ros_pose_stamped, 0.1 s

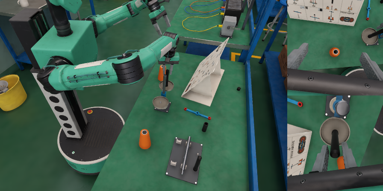R 597 20 217, 0 -1 -100, -99 -12 0, 27. L 562 248 371, 47 -21 -86, -42 -91 -1, 108. Base. Camera 581 -873 921, -10 70 -71, 99 12 -2
right_pose: {position: {x: 0.5965, y: 0.0205, z: 0.2174}, orientation: {x: 0.747, y: -0.665, z: 0.003, w: 0.004}}
right_gripper: {position: 0.0271}
left_pose: {position: {x: 0.5617, y: 0.2482, z: 0.3715}, orientation: {x: 0.941, y: -0.209, z: 0.263, w: 0.054}}
left_gripper: {position: 0.1075}
base: {forward: 0.0000, left: 0.0000, turn_left: 0.000}

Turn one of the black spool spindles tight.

right_pose: {position: {x: 0.5970, y: 0.0203, z: 0.2176}, orientation: {x: 0.875, y: -0.483, z: 0.003, w: 0.004}}
left_pose: {position: {x: 0.5618, y: 0.2480, z: 0.3714}, orientation: {x: 0.941, y: -0.209, z: 0.262, w: 0.054}}
base: {forward: 0.0000, left: 0.0001, turn_left: 0.000}
